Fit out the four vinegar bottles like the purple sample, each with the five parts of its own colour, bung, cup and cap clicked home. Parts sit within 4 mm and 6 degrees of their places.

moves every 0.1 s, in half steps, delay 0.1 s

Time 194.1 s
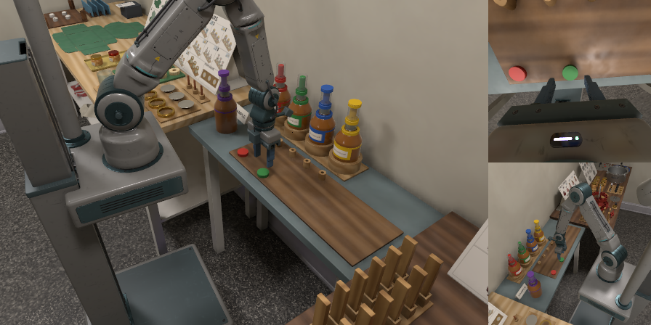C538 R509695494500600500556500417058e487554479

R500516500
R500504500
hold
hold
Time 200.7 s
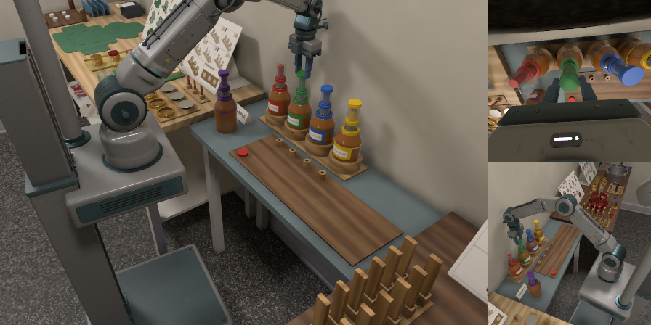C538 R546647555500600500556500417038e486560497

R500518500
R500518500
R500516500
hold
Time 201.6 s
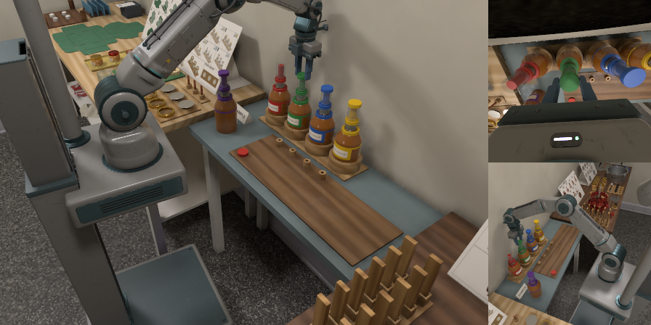C538 R546648555500600500556500417038e486560497

R500492500
hold
hold
R498498499
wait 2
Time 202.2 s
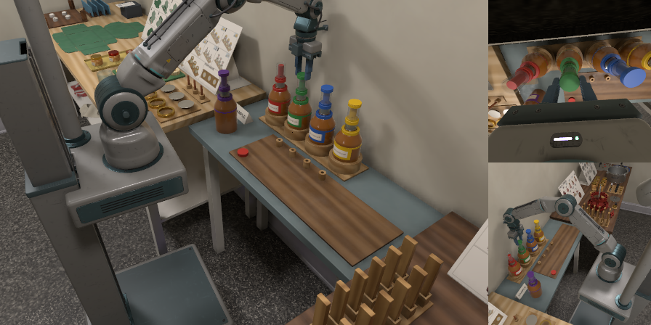C538 R546648555500600500556500417038e486560497

hold
R500500500
hold
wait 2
R500500500500500500514
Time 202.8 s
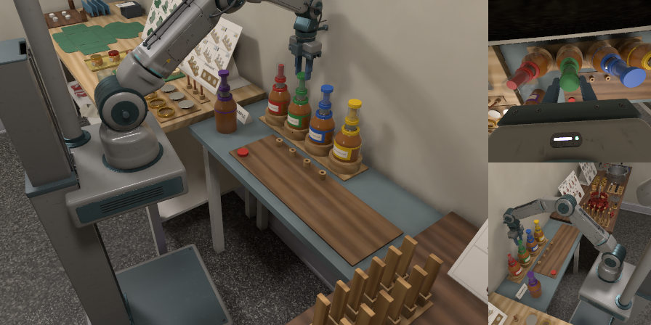C538 R546648555500600500556500417044e486560497

hold
hold
hold
R498494499
R495474497
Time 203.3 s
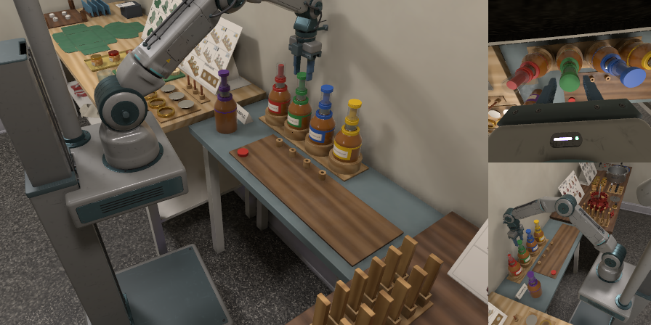C538 R546648555500600500556500417052e486560497

R488458492
R469468481
R450492469500500500506
R435520460
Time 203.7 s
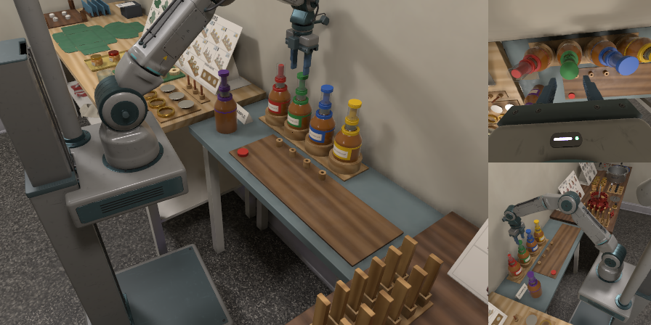C538 R540642551500600500556500417052e480552493

R426540455
R425554453
R427558453
R428558456
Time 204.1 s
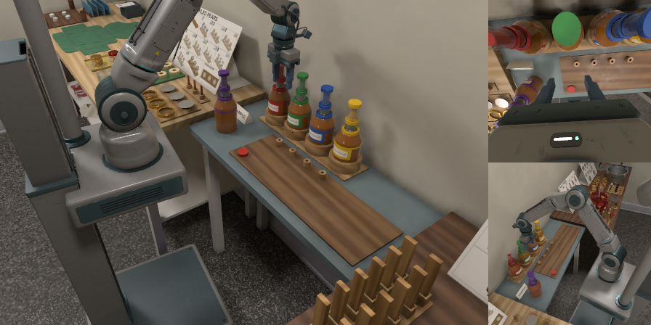C538 R524653541500600500556500417058e473544488

R428558456
R430562457
R432566458
R435570460
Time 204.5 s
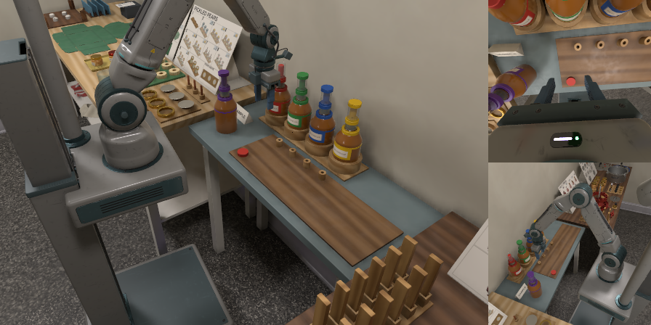C538 R508666532500600500556500417058e470542487

R439574461
R446580465
R451586472
R464588478
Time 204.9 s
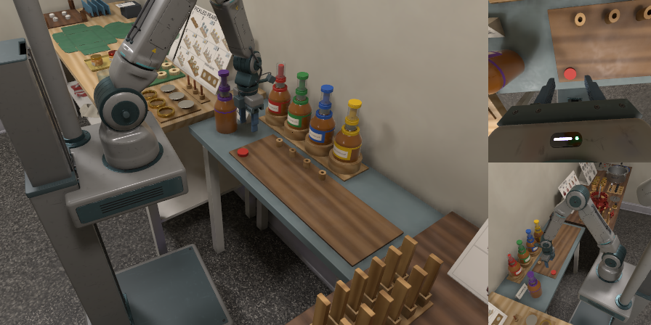C538 R495686524500600500556500417058e472546493

R477584484
R488564492
R495542497
R498520499
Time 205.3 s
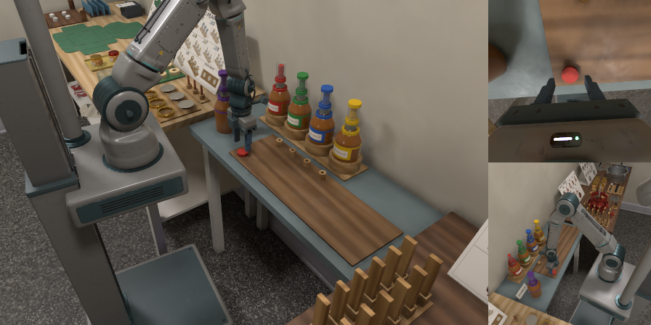C538 R493698522500600500556500417058e477554502

hold
R500500500
hold
hold
R502512501
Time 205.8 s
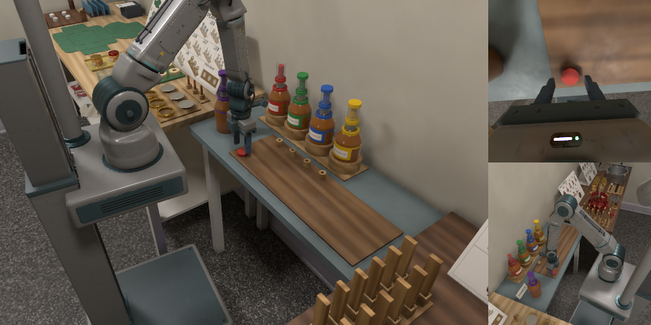C538 R493699522500600500556500417058e477555503

R504526500
R504530500
R500524500
R498512499
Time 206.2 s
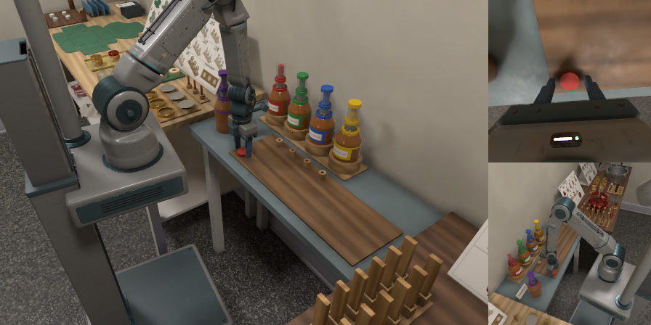C538 R493704522500600500556500417058e480560506

hold
hold
R500500500500500500460
R500500500500500500460
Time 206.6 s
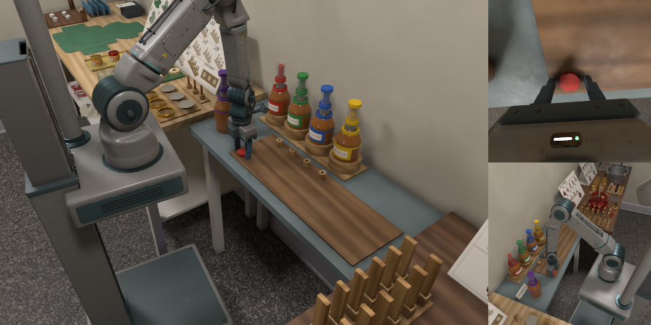C538 R493705522500600500556500417039e480560507

R500500500500500500461
hold
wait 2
R501472503
R504444506
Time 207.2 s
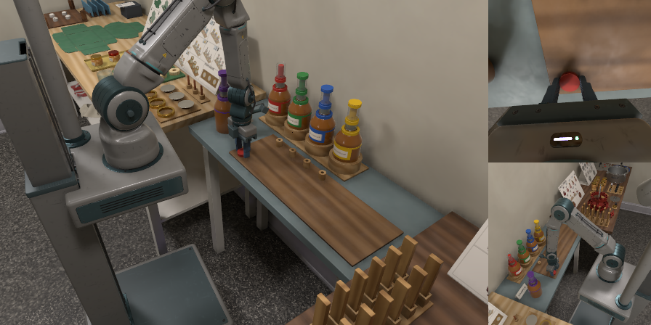C538 R493703523500600500556500417039e479558505

R512418517
R521404530e473444440
R527402544
R533408552
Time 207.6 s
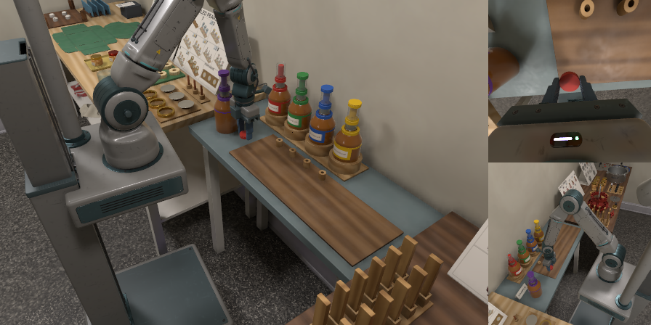C538 R498681530500600500556500417039e473547495

R538414563
R543418568
R544422570
R544426575
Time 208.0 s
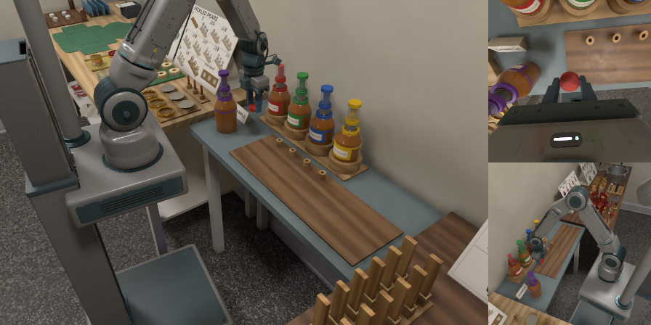C538 R506665543500600500556500417039e470544493

R546430576
R547432576
R547432576
R547432576
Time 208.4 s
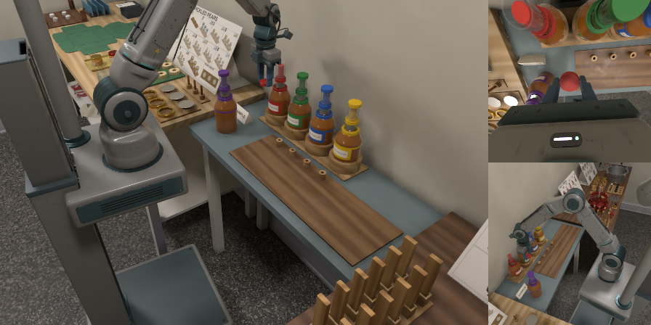C538 R516650560500600500556500417039e472547498

R549436577
R548446579
R542472569
R534500554
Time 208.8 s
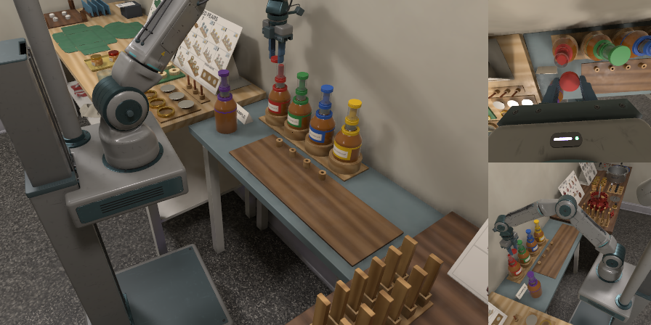C538 R526639576500600499556500417039e476557507

R520524532
R510536512
R504524502
hold
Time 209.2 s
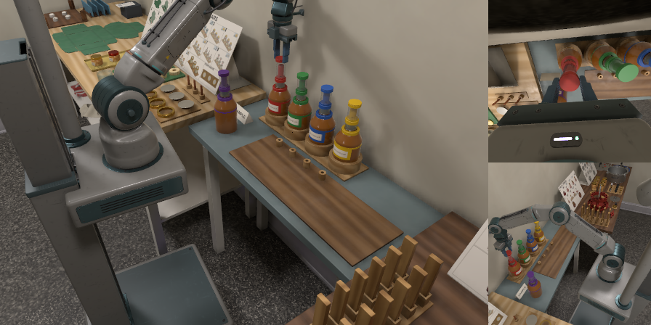C538 R529645580500600500556500417039e479562511

R500500500
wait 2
R500502500508500488500
R499504497514500480500
R497502496511500486500
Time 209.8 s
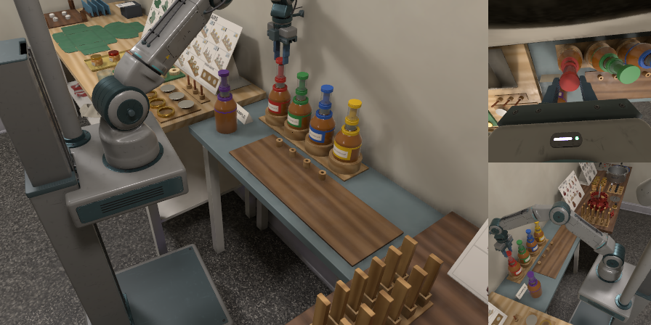C538 R529645580506600503556500417039e476558509

R500504500
R505508504
R504506502
R502504501496500505500
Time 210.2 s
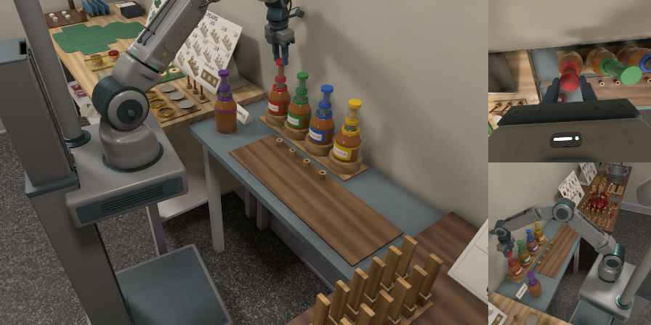C538 R529646580509599507556500417039e476557509

R502504501493500510500
R500504500491500514500
R498504499492500512500
R498502499495500506500
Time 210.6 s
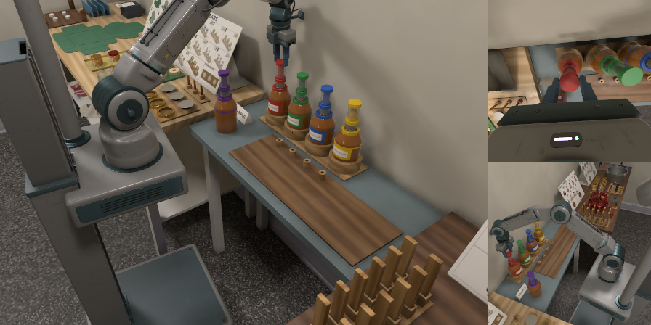C538 R529647580502600502556500417039e479562511

hold
hold
hold
R500510500
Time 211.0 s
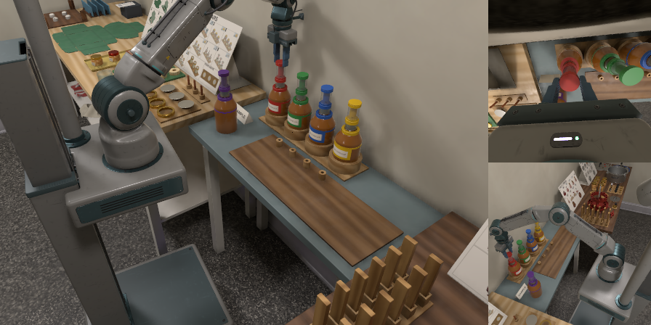C538 R529647580500600500556500417039e479563512

R500518500
R500518500
R500518500
hold
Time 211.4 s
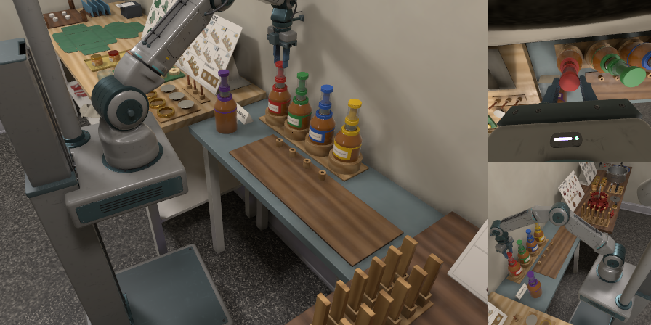C538 R529648580501600500556500417039e479563512

R500516500
R500512500
R500504500
R500498500
R500494500
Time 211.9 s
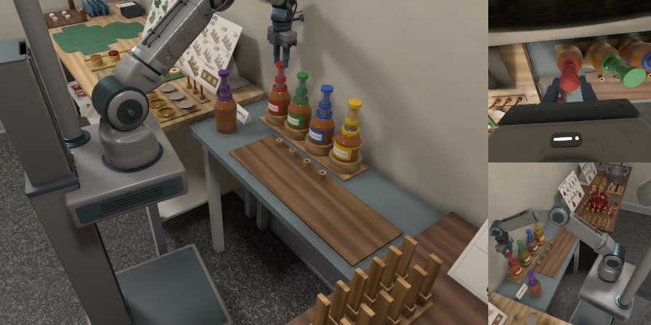C538 R529648580500600500556500417039e479563512

hold
hold
R500500500
hold
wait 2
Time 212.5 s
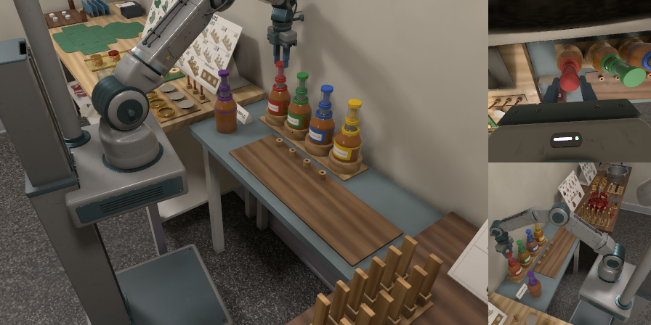C538 R529648580500600500556500417039e479563512

R498500499500500500514
hold
hold
hold
R500488500
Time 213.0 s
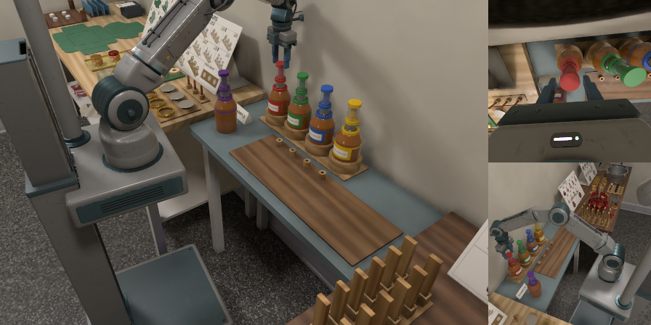C538 R529648580500600500556500417053e479563512

R500464500
R490442493
R465434476
R443438461
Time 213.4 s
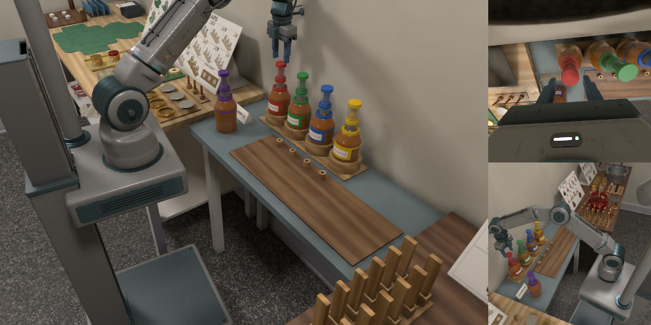C538 R527640579500600500556500417053e475557509

R430446452
R432458453
R447472463
R467484477
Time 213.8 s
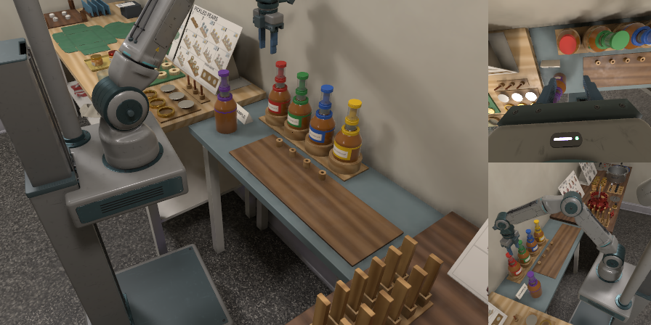C538 R513629570501600500556500417053e465543499

R485494490
R496498498
hold
hold
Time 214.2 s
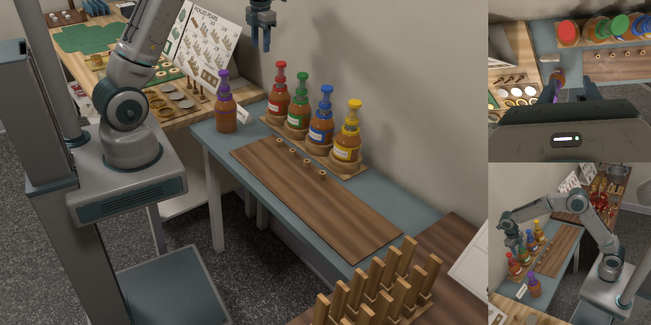C538 R510627568500600500556500417053e463542498

hold
hold
hold
hold
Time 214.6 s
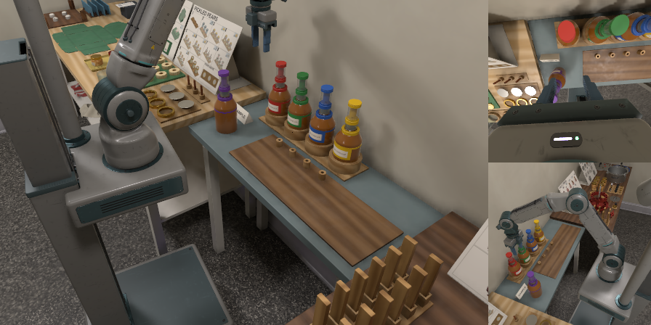C538 R510628568500600500556500417053e463542498

hold
hold
hold
hold
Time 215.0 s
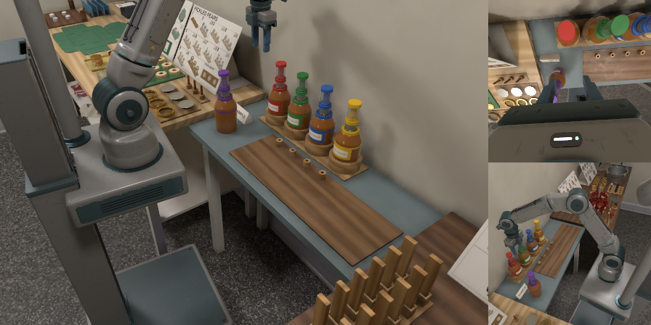C538 R510628568500600500556500417053e463542498

done
